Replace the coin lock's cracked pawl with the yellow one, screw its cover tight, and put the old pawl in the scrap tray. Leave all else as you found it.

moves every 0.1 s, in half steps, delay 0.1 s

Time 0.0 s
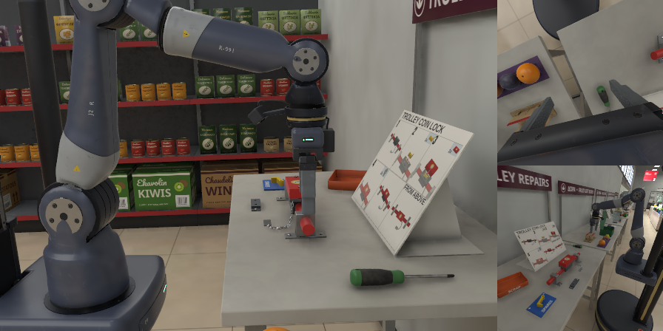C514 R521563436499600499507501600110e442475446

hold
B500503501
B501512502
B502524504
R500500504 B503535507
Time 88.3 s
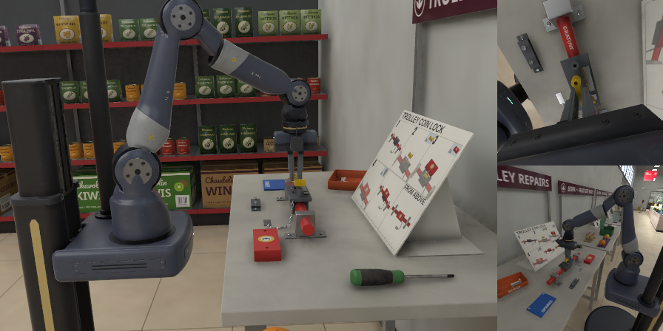C514 R528584550500600500600500501010e459478531

R500510500
R500510500
R498510500
R498508498
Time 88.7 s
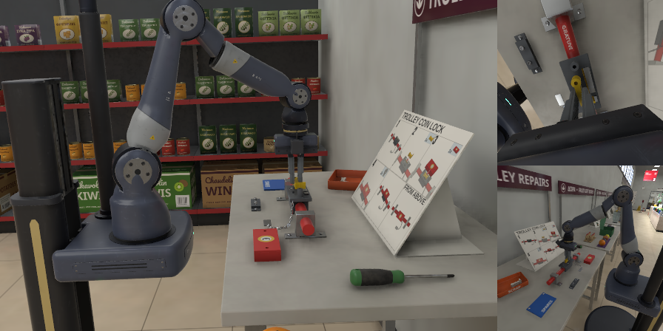C514 R528586550500600500600500501010e461478532

R500508498
R500510500
R500510500
R500508500
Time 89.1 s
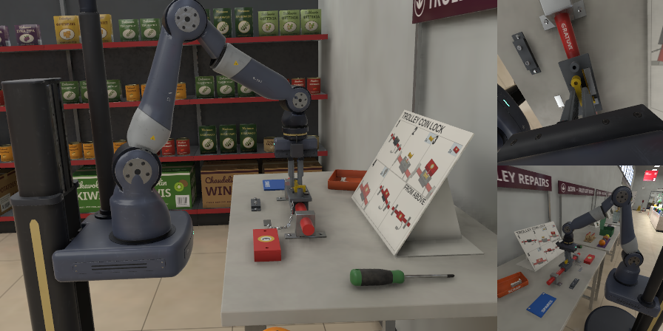C514 R528588550500600500600500502010e462479532

R500510500
R500510500
R500500500
hold
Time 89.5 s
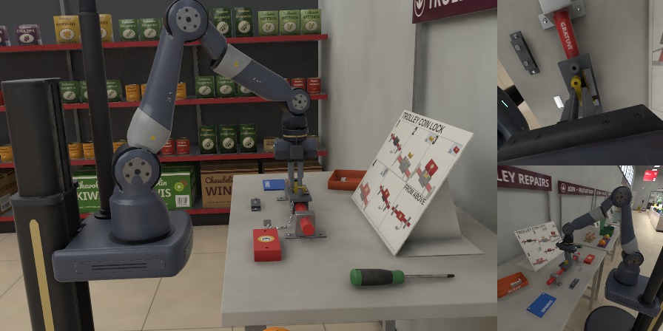C514 R528589550500600499600500502010e462479532

hold
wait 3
R500500500500500500511
hold
hold
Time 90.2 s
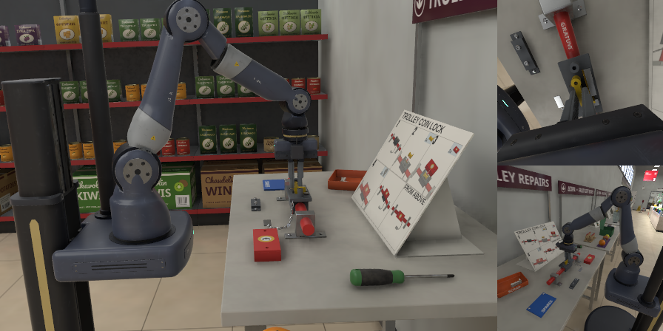C514 R528589550500600499600500502017e462479532

R498498498
hold
R498488498
R498476498
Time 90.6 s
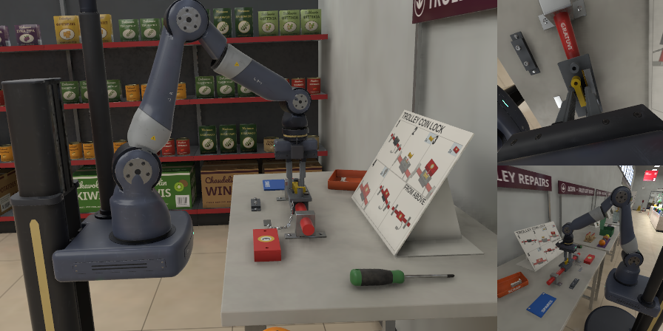C514 R528588550500600500600500502021e462479532

R498470498
R500474498
R500484498
hold
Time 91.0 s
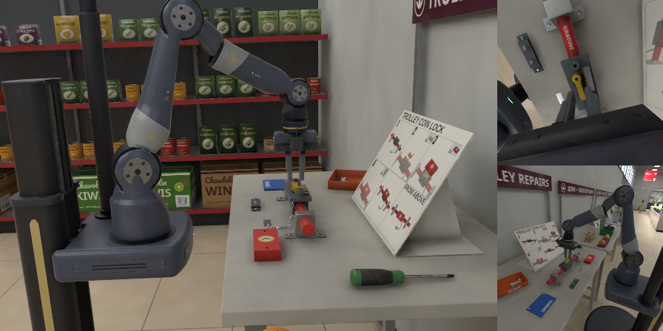C514 R528583550500600500600500502021e459478531

hold
hold
R496488490500500500540
R489478476500500500540
R477482444500500500540
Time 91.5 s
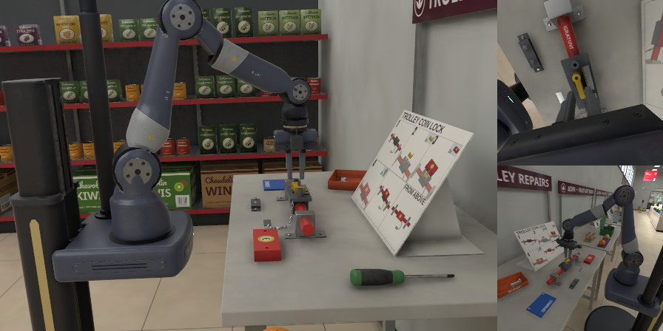C514 R527581549500600500600500502028e457477530

R466494417500500500540
R460500401500500498536
R458500397
R458500395
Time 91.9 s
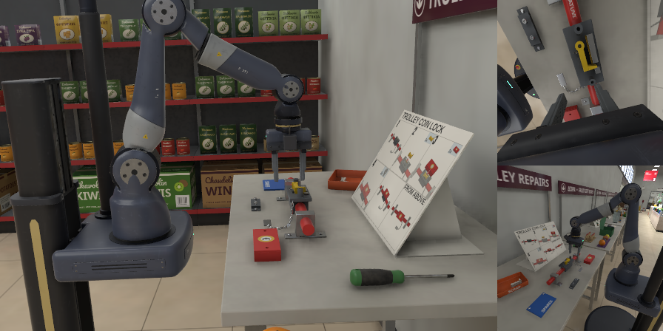C514 R520580531500600500600500502064e447474524

R458500397
R458500397
R460504397
R464520407
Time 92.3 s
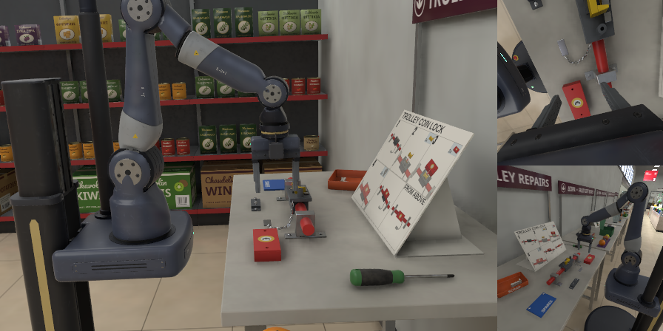C514 R510580508501600501600499502078e441473520

R470540425
R483562454
R494574480
R498564494
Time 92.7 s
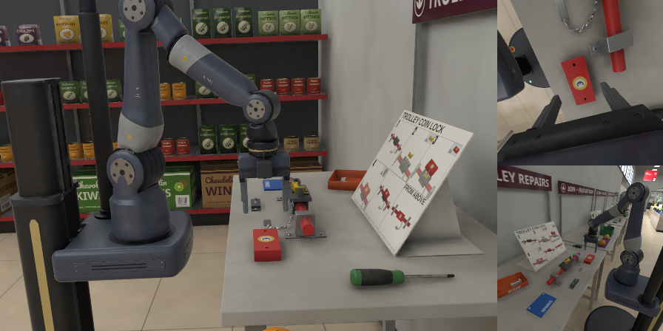C514 R504591495500600501600500502078e447474515

R500546498
R500524500
hold
hold
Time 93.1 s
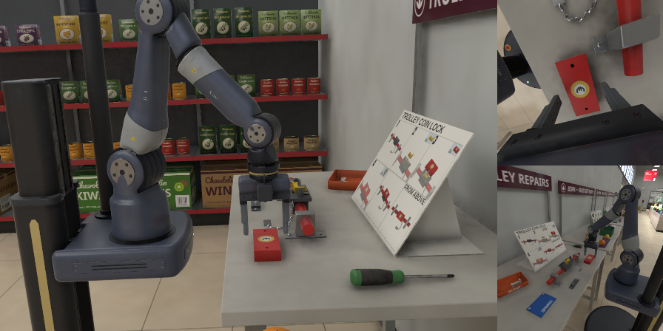C514 R504599495500600500600500502078e453476514

hold
hold
R500516498
R500530498
R500536498
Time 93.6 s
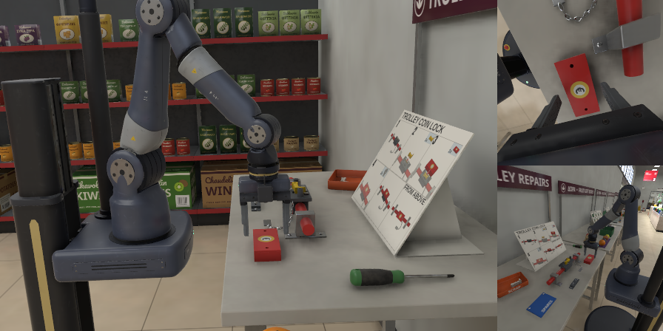C514 R505603495500600500600500502078e455477513

R498530500
R498518500
hold
hold
